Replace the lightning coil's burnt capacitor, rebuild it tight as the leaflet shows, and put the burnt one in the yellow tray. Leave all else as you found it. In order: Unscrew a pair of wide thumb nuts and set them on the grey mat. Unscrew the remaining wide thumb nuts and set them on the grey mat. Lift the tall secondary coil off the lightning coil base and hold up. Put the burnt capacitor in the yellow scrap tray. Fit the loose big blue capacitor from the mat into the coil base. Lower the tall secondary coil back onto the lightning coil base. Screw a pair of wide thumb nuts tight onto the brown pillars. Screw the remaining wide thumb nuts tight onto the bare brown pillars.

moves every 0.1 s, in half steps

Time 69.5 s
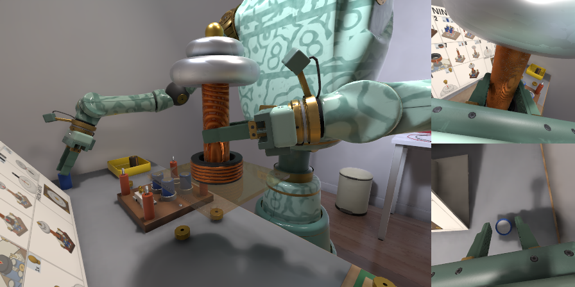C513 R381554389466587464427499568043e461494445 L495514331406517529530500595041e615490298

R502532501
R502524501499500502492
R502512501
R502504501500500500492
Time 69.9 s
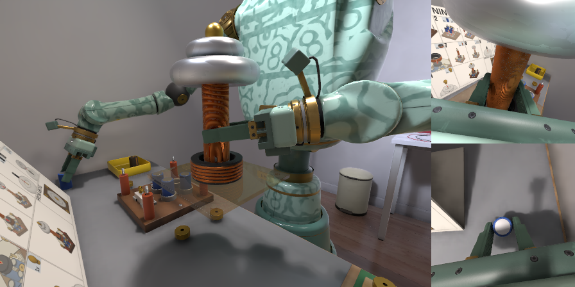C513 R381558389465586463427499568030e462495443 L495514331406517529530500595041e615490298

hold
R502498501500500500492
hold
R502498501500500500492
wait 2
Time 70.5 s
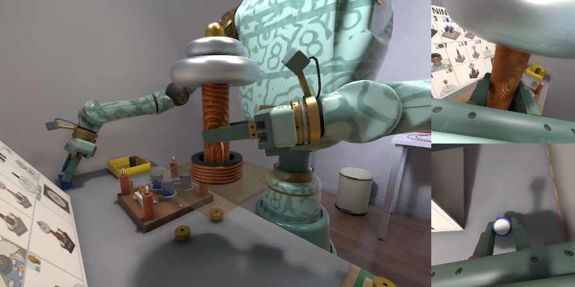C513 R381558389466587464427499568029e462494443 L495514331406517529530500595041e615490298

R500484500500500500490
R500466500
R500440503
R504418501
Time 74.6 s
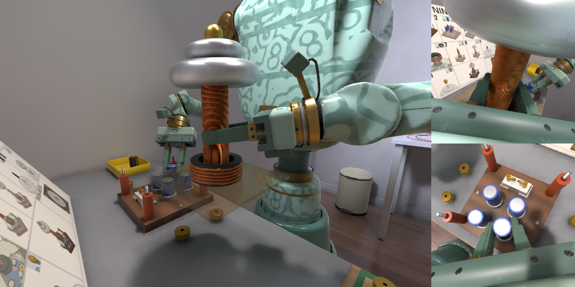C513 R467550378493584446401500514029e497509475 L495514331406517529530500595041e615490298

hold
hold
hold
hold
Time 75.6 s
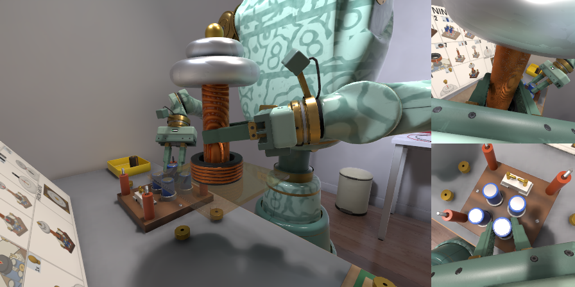C513 R467549379494585448401501514029e497509474 L495514331406517529530500595041e615490298

R505498511
R503500507503500500500
R502504504
R502508501
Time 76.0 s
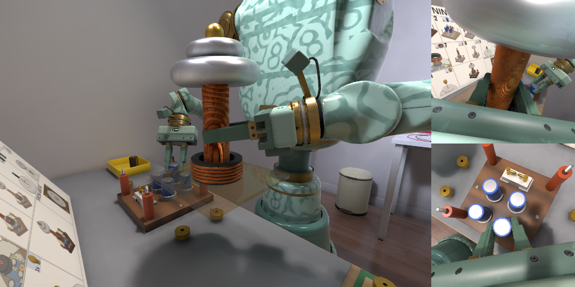C513 R468550380494587451401501514029e497509475 L495514331406517529530500595041e615490298

R502510501
R502510501
R502510501
hold
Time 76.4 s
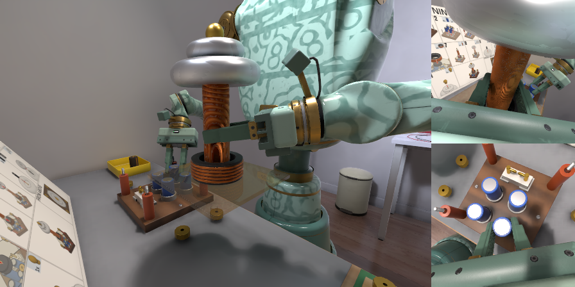C513 R468551380494586450401501514029e497509475 L495514331406517529530500595041e615490298

R500498500500500500500
R500498503
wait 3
L502496501
R500500503
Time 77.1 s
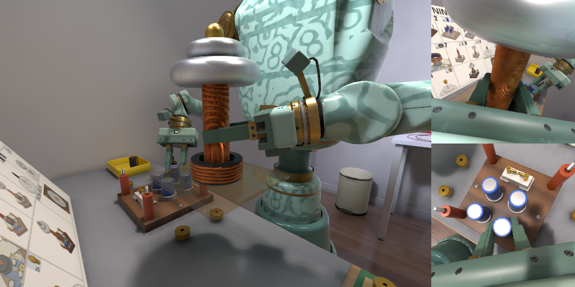C513 R468551380494586450401501514029e497509475 L495514331406517529530500595041e615490298

R500506503503500500500
R500512503
R500520503
R500524503
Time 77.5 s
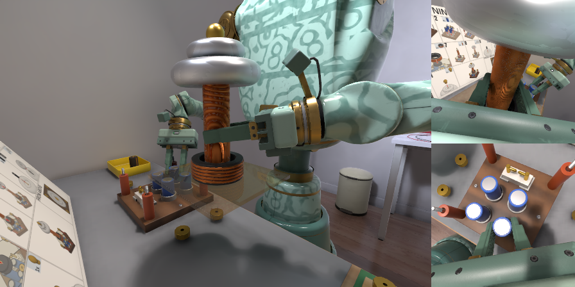C513 R468552380494586450401501514029e497509475 L495514331406517529530500595041e615490298

R500526503
R500528503
R500526503
hold
hold
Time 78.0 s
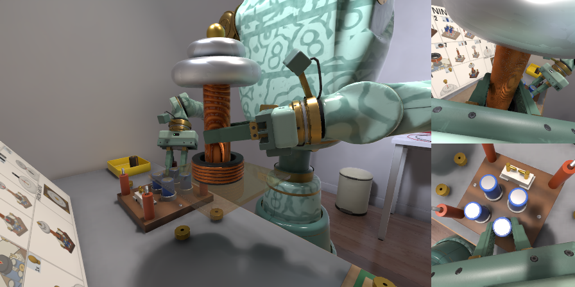C513 R468553380494586450401501514029e497509475 L496514331406517529530500595041e615490298

R500514503
R501506506
R501500506
R499496504
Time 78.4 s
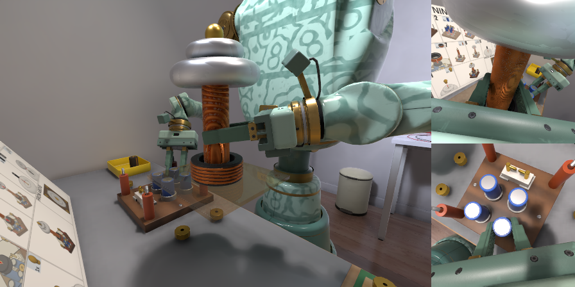C513 R468553380494587450401501514029e497509475 L495514331406517529530500595041e615490298

hold
hold
hold
R502498501500500500500
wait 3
R500498503500500500511
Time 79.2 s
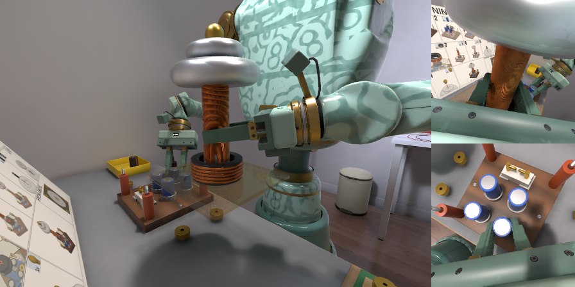C513 R468553380494587451401501514029e497509475 L495514331406517529530500595041e615490298

hold
hold
R502500501
R502494501
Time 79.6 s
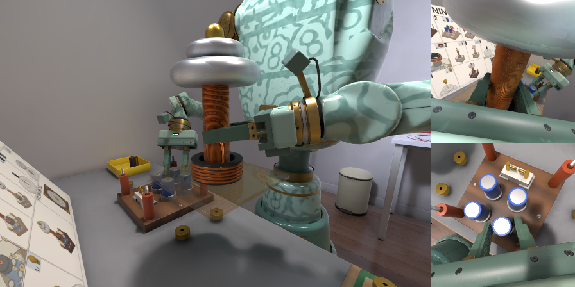C513 R468553380494587451401501514040e497509475 L495514331406517529530500595041e615490298

R500476503500502500500
R499454502 L499496504
R497426500 L491496513
R487420501500492500500 L480496525
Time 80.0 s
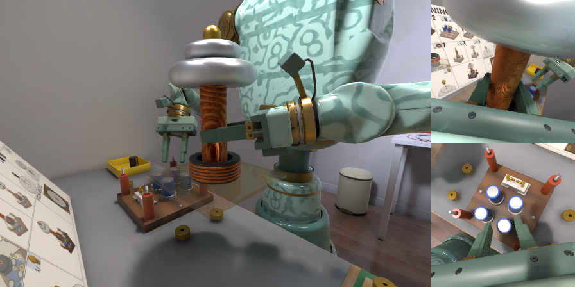C513 R467540380494587451401501514040e494508475 L494514333406517529530500595041e614491299

R470444504502470501500e435476498 L465498539
R454468509502452501500e424466500 L452500554
R442488513500442500500e425462499 L440498568
R436496514500438500500e430462488 L432498579
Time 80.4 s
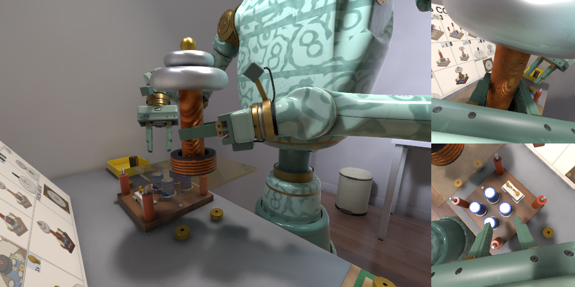C513 R459535382509587452402500483040e478501475 L484515343406518529530500596041e605502308

R435500516500438500500e438466476 L430500583
R437502517502438501500e444470465 L431500584
R437502517502438501500e446474455 L435498579
R434500517500438500500e449474447 L443500567
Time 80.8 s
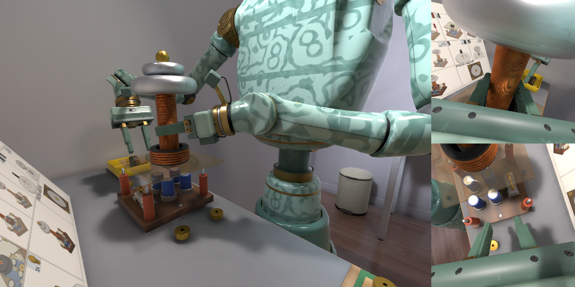C513 R442536386532587464424501434040e466494467 L466516362406518529529500596041e589512325

R434502517500438500500 L455508554
R439504518502438501500 L472514536
R444510517502438504500 L489518519
R452528515502446504504 L500516507
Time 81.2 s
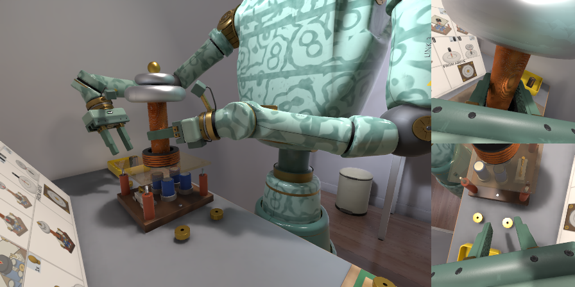C513 R428538389545588482463500407040e456487452 L460521369406517529529500596041e582514333

R465556512500468503500 L503506502
R477568508502488501500 L502498501
R491558506
R499538502500500503500
